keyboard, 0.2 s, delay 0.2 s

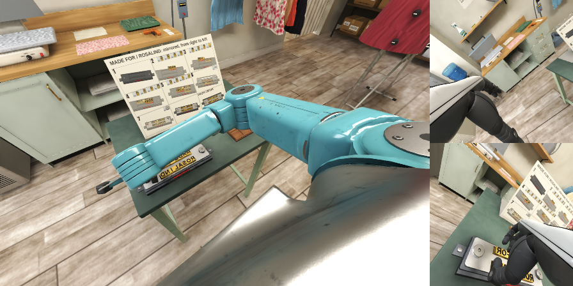R -191 465 256, -1 100 1, -27 -1 96, 20, tips 16 22 107, 17 72 108, 6 43 72. L -551 100 59, 0 100 0, 61 0 -79, 96, tips 15 12 123, 21 -106 124, 4 -106 125. Base. Head -38 52. Camera 520, 0 79 62, 100 0 0

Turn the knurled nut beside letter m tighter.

R> d38 w25 q17 x1
